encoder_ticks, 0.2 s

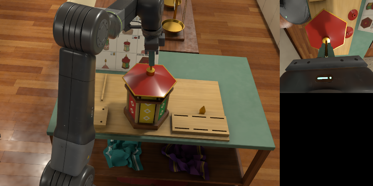R joints -12 28 73 -5 78 74, 575 25 312, 4 -7 -100, 88 48 0, 8. Torso joints 442. Base. Camera -237 -355 1039, 63 32 -71, 51 -86 6
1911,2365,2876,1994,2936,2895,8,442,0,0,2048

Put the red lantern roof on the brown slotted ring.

1913,2369,2883,1994,2925,2894,0,442,0,0,2048
